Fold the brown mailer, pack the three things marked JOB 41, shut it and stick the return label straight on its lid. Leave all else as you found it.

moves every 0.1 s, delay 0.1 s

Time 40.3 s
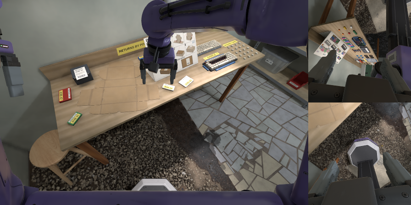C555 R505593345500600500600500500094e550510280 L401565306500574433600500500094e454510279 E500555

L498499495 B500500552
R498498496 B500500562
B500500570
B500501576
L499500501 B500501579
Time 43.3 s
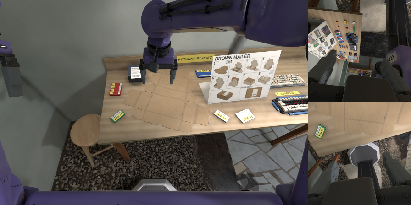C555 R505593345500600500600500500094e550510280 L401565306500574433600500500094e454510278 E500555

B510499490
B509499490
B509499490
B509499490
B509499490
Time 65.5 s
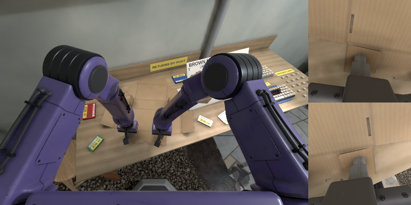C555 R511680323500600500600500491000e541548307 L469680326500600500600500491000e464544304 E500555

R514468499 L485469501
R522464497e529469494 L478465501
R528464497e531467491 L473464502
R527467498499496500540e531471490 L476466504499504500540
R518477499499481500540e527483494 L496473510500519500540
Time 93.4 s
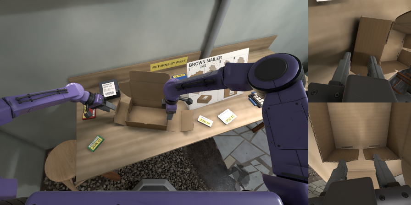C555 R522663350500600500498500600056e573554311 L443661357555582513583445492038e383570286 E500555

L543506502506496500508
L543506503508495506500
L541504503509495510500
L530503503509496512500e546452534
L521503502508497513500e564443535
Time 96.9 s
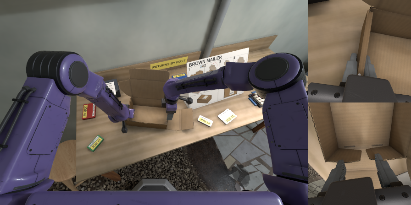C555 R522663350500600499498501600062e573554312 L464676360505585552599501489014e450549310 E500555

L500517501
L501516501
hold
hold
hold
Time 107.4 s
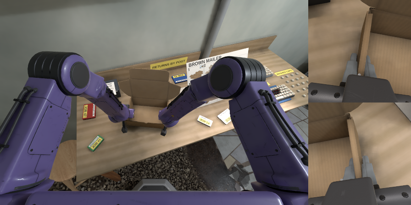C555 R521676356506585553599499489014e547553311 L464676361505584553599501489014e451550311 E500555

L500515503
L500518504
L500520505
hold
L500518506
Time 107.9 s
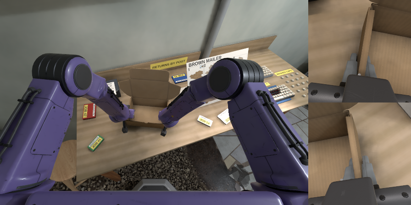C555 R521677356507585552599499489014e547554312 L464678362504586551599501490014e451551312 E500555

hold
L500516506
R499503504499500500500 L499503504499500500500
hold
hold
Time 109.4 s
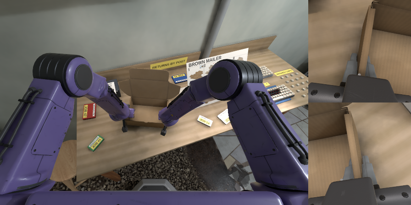C555 R521679357506587550599499490014e548555312 L464678361504587549599501490014e452551312 E500555

R502508503 L501504503
R501500502505500498516 L501503504502501500516
R501493502 L501497504504501500500
R501489502 L501491505507500500500
R500490502 L500491504
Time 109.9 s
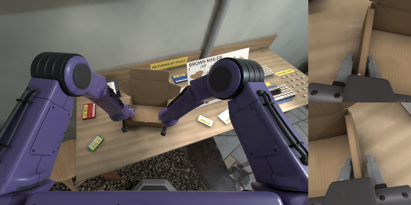C555 R521677355507586551599499489030e547553310 L464677360504587550599501489030e452550310 E500555

L500494502
R500498500501500500500
R500500500
hold
hold
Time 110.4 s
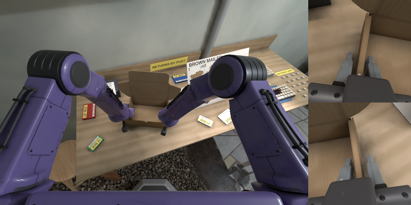C555 R522675355507585553599498490030e547551309 L464675361504584554599502490030e451548309 E500555

hold
R500484498494501501506 L500482499494501500506
R499465496488501503500e515466492 L500464498487501500500
R498443494482501504500e535454489 L499445496482501501500
R502435491481498502500e547455486 L497441488481502502534
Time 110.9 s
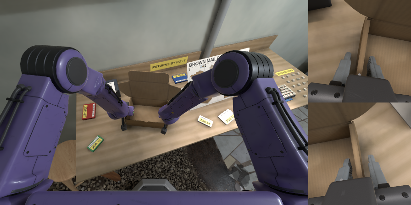C555 R522670355507588548599498489036e549546307 L464670361505587549599501489036e452543307 E500555

R521447491489487492500 L486454477483505503500
R545468494500473481500 L474475467486509504500
R562485495506464473500 L463494461489512504500
R566489497507461470500 L459502459490514503500
R569490496503461469500 L459504458491514503500
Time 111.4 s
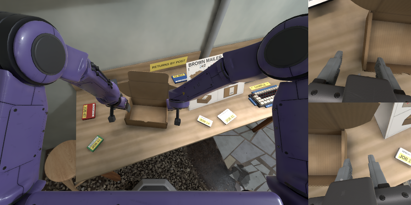C555 R534650352512591540597481515036e559529301 L456653351503596526598502479070e451526297 E500555

R572491496500460470500 L461504458492514503500
R574494497494460471500 L462504458492514504500
R573498498490459474500 L462504459492514504500
R570505502484459477500 L461505459492514504500
R567511504480459481500 L460505459491514503500
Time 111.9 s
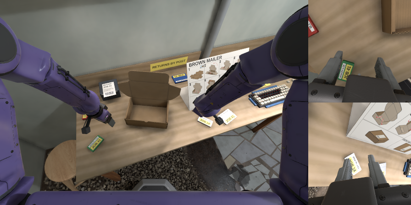C555 R566647351522584550553447566036e559522295 L438655332503599513590503457070e437522295 E500555

R565514506477459485500 L460505458491514503500
R563514505475459490540 L463504461492513503500
R560514504474459495540 L475502473495509503500
R558514503473459499538
R556513502473459503500e549534510 L498500497
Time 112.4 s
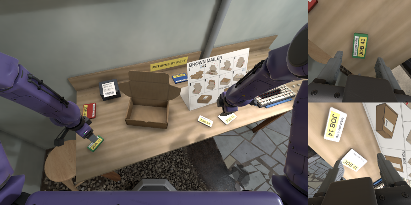C555 R595652353513595530488472595076e572527299 L422656314501600501580500440070e426520292 E500555

R553512501474462505500
R536507500482474505500
R517503500
L499500500
hold
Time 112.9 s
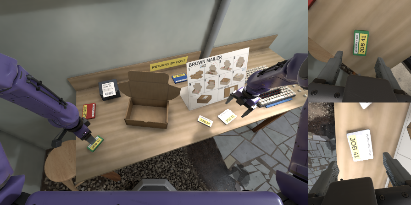C555 R614657353500600500444500583094e588540302 L421656313499600500579501439070e426520292 E500555

hold
R500500500
hold
R500510501 L501510500500498500500
R500528502 L501529499500495500500
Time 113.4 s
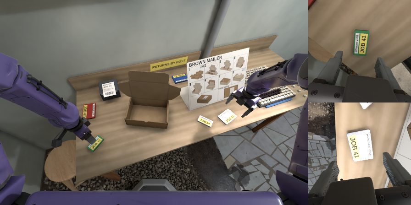C555 R614657354500600500444500583094e588540302 L421656314499600500579501439070e426520292 E500555

R500545504 L502545499499493500500
R501553505 L502553500499493499500
R501549505 L502548500500494499500
R502540501 L501540499
R500526500 L501526499
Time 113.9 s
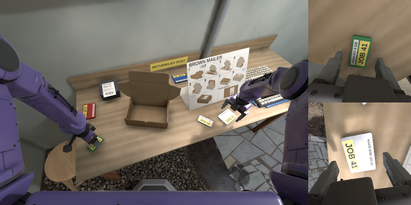C555 R614674355500600499444500583094e590555306 L422674313500600499584499446070e424536302 E500555

R500513499 L500514499
hold
hold
R500500500
R500500500500500500472 L500499500500500500470
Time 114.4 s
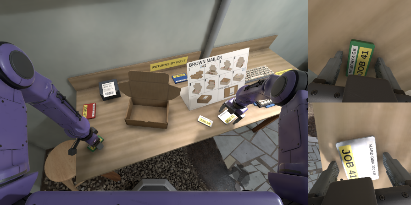C555 R614681355500600500444500583094e591561307 L422681313500600500585500447070e423543306 E500555

hold
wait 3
R500500500500500500494 L500500500500500500495
R500498500 L500498500
R500491500 L500491500
R500480500 L500480500
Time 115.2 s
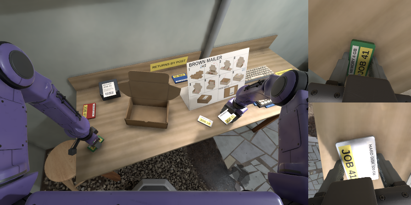C555 R614681355500600500444500583070e591561307 L422681313500600500585500447043e424542306 E500555

R500464500e495469496 L500465500
R500451499 L500452499
R499445499 L499446499
R500448499 L500449499
R500465499 L500466499
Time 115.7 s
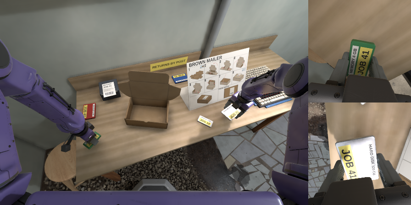C555 R614665355500600501444500583070e590548305 L422665313500600500585500447043e425528298 E500555

L500484500
R500497500
hold
hold
hold
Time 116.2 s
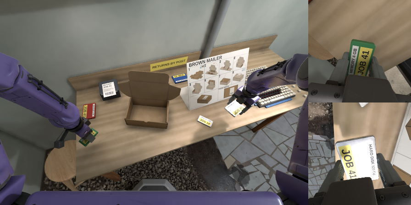C555 R614657355500600500444500583070e589541302 L422657313500600500585500447043e427520292 E500555

hold
hold
R499499500 L500500499
hold
hold
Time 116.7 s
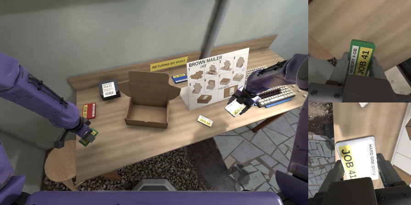C555 R614657355500600500444500583070e589542302 L422657313500600500585500447043e427520292 E500555

hold
L501499526500497500500
L502498552500493500500
L504498572500491500500e519519520
L504498575500491500500e519523521
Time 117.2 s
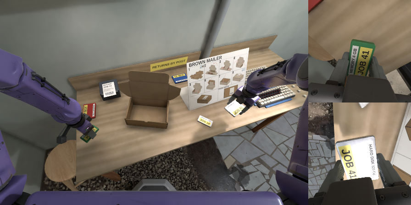C555 R614656355500600500444500583070e589541303 L422656321500600500587500450043e428522295 E500555

L506498575501491500500e517527522
L509498571501490500500e515529521
L525498561501489500500e522527518
L543498547501489500500
L561498527501489501500
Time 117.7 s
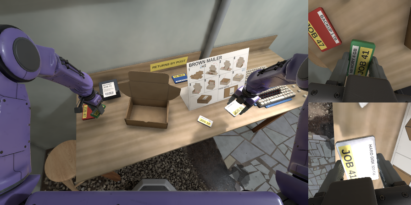C555 R614656355500600500444500583070e589541302 L429656355500600499594499466043e440536305 E500555

L570498510501490500500
L573499500500491500500
L574499497500491500500e537503494
L573501497500491500500e528505496
L570505498500491499500e518509499
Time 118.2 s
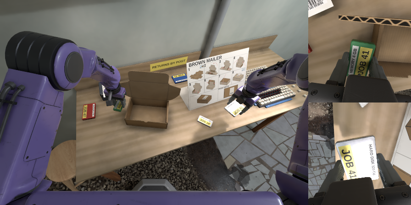C555 R614657355500600500444500583070e589541302 L456655360499600500598500479043e455538304 E500555

L553520498500493499500e506520507
R500500500 L532537499e496532514
L513552499e491541517
R495499499 L503555500501499499500
R473499495500504500500 L499548500
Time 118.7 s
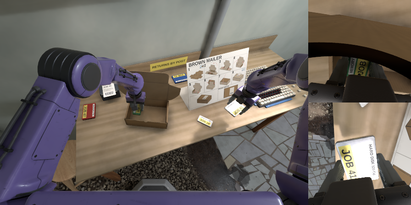C555 R614657355500600500444500583070e589541302 L478666359499600499599500488043e458548307 E500555

R452498491500508500500 L498535500
R456498491500508500500e482485499 L498519499
R476498495e506493494
R494499498e527500490 L499501500500500500500
Re534504488
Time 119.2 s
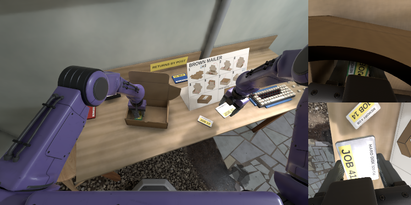C555 R601656353501600500451500587070e584537302 L479681359500600500599500489043e460560310 E500555

Re535506487
Re535509486
Re535511485
Re535515485
Re535518484
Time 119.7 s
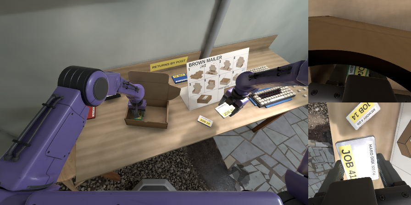C555 R601656353500600500451500587070e599539296 L478680359500600500599500489043e459560310 E500555

Re534522483
Re533526482
R497499500500501500500e529527483 L500501500500500500513
R477499496500505500500e513513493
R451498492500509500500e493496506
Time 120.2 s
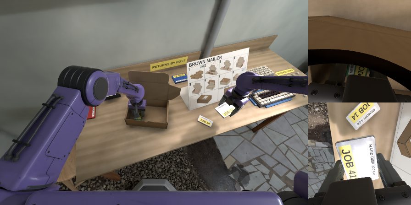C555 R600656353500600500451500587070e614549288 L478680359500600500599500489056e459560310 E500555

R430498488500512500500e476483517
R423497486500513500500e466480522 L498498499
R422498487500514500500e460481524 L498487499
R424498489500514500500e455484525 L500472500
R424498495500514501500e451489525 L501455500
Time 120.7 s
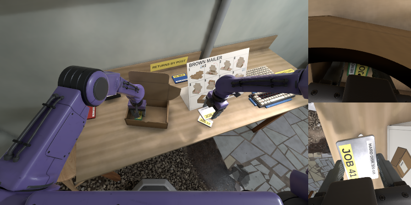C555 R573656348501600500467500594070e605544294 L478680359500600500599500489056e459559310 E500555

R424499501500513501500e446495525 L499445500
R423499507500513501500e444500523 L489439499498496497500
R423499510500513500500e443505520 L477440499497491492500
R424498512500514500500 L458450498495484485500
R423498513500514501500 L443463496493479479500
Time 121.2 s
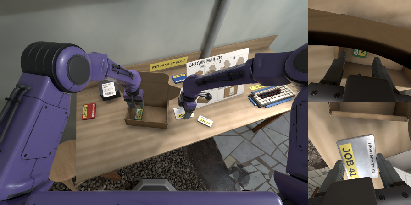C555 R538655349500600500487500599070e579542305 L475656359503600499600497493056e453540306 E500555

R424498513500514501500 L432471496491475476500
R425501513501513501500 L430474496490473474500
R441516510501510500500e453529506 L440475498488472473500
R461534506501507500500e468542508 L455475500485471472500
R482550503 L475476504481472472500
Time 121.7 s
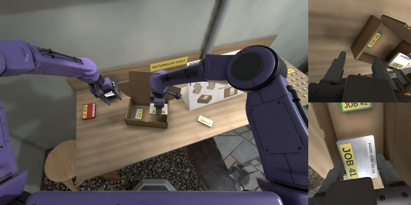C555 R506656354500600500508500600070e555549310 L448641358540592495587463532056e415534299 E500555

R496556503 L491477508478474471500
R502551502 L503478510476477471500
R503539501501500500512 L509479511475478471474
R503523501 L511478511473480471500
L512478511471483471500
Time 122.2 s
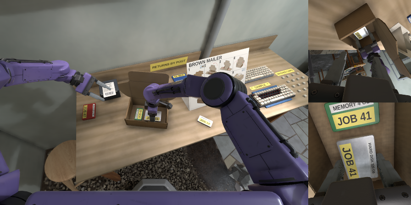C555 R500678355500600500511500599071e547569311 L442631361578563493546452575039e399547296 E500555

L512477511469486471500
R501499500 L513477512468488471500
R501488500 L512477512467490471500
R500473500 L510478512468491472500
R500455500 L507485508477494479500
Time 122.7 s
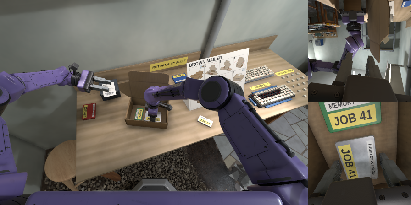C555 R501680355500600500511500599082e547570311 L447621366598519494510482598030e397564299 E500555

R501444499 L504492504
R511437496499500500500e522451495
R525435492499500499500e531447492
R544443489499501497500e540449488
R560454487498502495500
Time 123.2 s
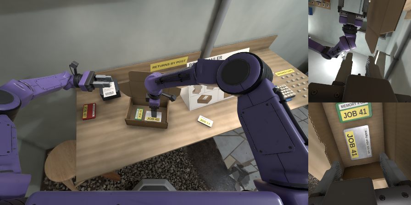C555 R504656354501600501512499599082e555550310 L449617368600500497503501600030e398571300 E500555

R570464486498503494500
R573466486498503493500
R573466486498503493500
R572466486498502493500
R573467486497502493500e543476470
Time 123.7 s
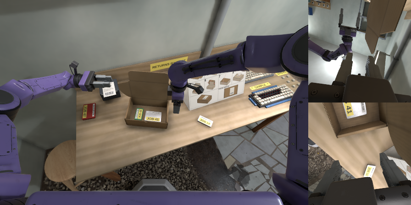C555 R533637348509600499515500599082e573530301 L449617368600500497503501600030e398571300 E500555

R574468486497502493512e542480469
R575470487498503493500e540484467
R576472488498503492500e536486467
R577476490498503492500
R578478491498503492500
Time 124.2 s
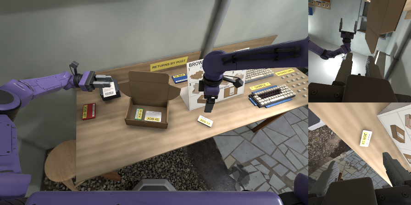C555 R566623342518598496519500598094e592521286 L449617368600500497503501600030e398571300 E500555

R579481492498503493500
R580482493498502493500e528501472
R581483493498502493500e527505474
R581484493498503492500e524506477
R581484493498503492500e520506480
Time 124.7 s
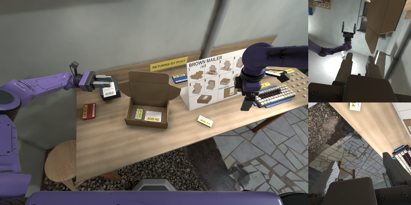C555 R600614339528596493523501597094e606520273 L449617368600500497503501600030e398571300 E500555

R580484494498503492500e518507482
R580483494498502493500e516509485
R577484493499503493500e514509488
R556488494499502494500e510507492
R530494496e505503497
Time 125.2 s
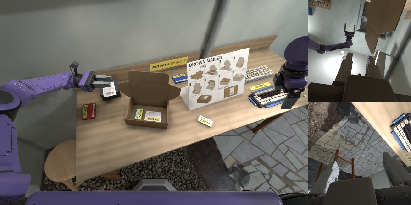C555 R635607336536593490527500596094e614524264 L449617368600500497503501600030e398571300 E500555

hold
hold
hold
hold
hold
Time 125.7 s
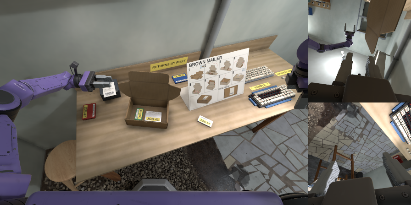C555 R643606336539591489528500596094e616525264 L449617368600500497503501600030e398571300 E500555

R501501500
L501500500
R500500501
hold
hold
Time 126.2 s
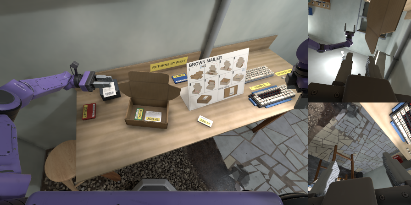C555 R643606336540591489528500596094e615525264 L449617368600500497503501600030e398571300 E500555

hold
B501500503
B505500512
B512500526
R499500502 L498501501 B520501542
R498501504 L497502503 B526501555
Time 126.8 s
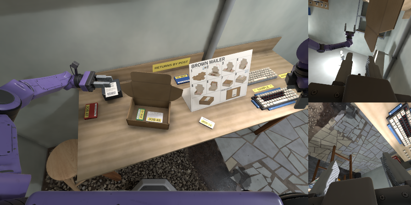C555 R643606336539591489528499596094e615525265 L449616369600500497503501600030e397571301 E500555

R497501505 L496502503 B530502564
B534502571
B536502576
R499499500 L499500499 B537503577
B536503577
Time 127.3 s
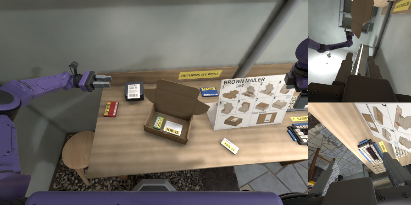C555 R643606336539591489528500596094e615525265 L449617368600500497503501600030e397571300 E500555

B534502572
B530502562
B525502553
R501499497 B519501542
R501499496 L502498498 B513501526
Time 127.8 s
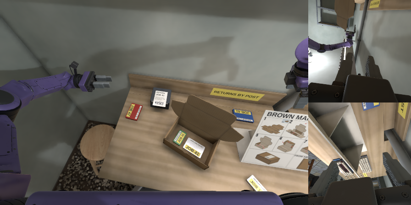C555 R643606336540591488528500596094e615525264 L449617368600500497503501600030e398571299 E500555

R502499496 B506501512
L503498499
R502500497
L501499499
R500500500
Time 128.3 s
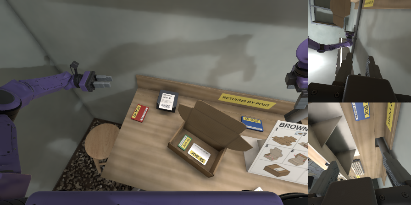C555 R643606336540591489528500596094e615525264 L449617368600500497503501600030e398571300 E500555

hold
hold
hold
hold
R501523508 B500500500
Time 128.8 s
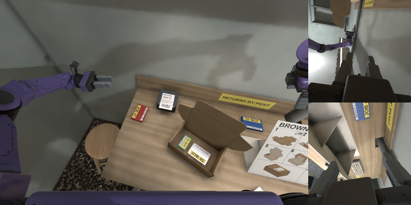C555 R643606336540591489528500596094e615525264 L449617368600500497503501600030e398571300 E500555

R502546516500499499500
R503565520499498499500e502529536
R503568518e502532535
R502570512e502534531
R501569506e500534529
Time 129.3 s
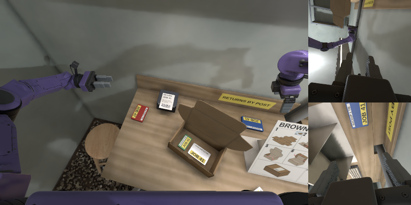C555 R644625341540591488526501596094e616533275 L449617368600500497503501600030e398571299 E500555

R500570502e498535527
R499566501e496534524
R500546501
R500522501
hold
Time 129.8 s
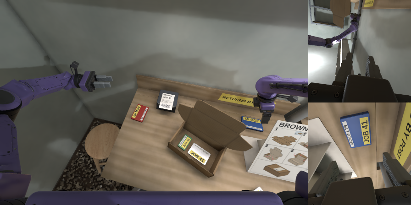C555 R644654343541591488526501597094e614548287 L449617368600500497503501600030e398571300 E500555

hold
hold
R500500500
hold
R501511500
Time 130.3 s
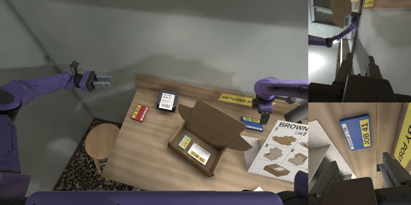C555 R644655343541591489526500597094e614549288 L449617368600500497503501600030e398571300 E500555

R503529500501500502500
R504545499501499503500
R505553499501499504500
R504550500
R502542500501500502500
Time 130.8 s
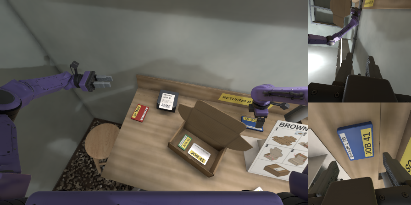C555 R645668343538592490525500597094e614558291 L449617368600500497503501600030e398571300 E500555

R500528500e498523504
hold
R500504499501500500478
hold
hold
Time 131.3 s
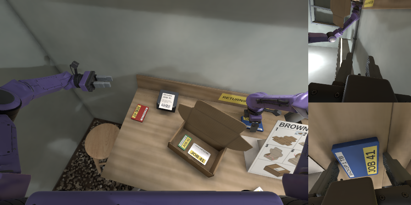C555 R646680343536593490525500597089e613567294 L449617368600500497503501600030e398571300 E500555

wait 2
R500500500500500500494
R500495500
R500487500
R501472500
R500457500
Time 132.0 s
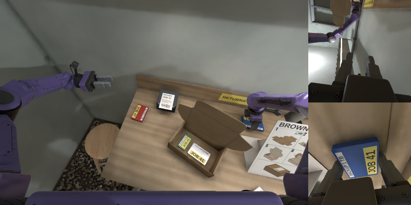C555 R646678343536593491525500597076e613565293 L449617368600500497503501600030e398571300 E500555

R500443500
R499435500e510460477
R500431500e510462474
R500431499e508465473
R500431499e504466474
